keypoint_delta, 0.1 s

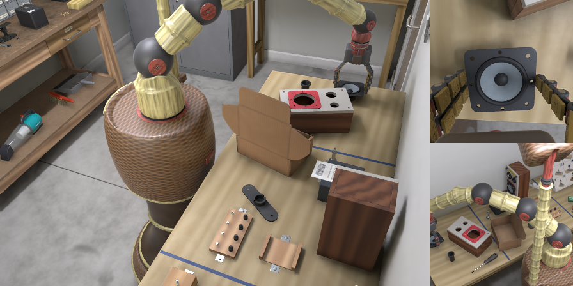R 492 882 1297, -1 100 -1, -95 0 31, 103. Base. Camera 935, -5 66 75, 100 7 0

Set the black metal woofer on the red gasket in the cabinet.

R500496500491500503509501497 B500500500
